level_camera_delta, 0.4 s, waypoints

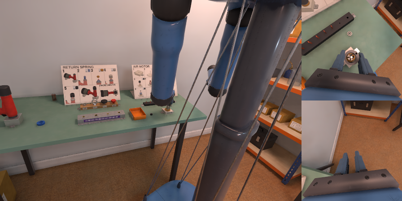R 559 463 1221, 36 87 34, 69 0 -73, 22. L 175 510 1063, 26 84 47, 88 0 -48, 41. Base. Camera 603, 3 43 90, 100 -8 0

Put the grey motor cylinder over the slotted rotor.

R500500500500500500500 L500504500500500500490
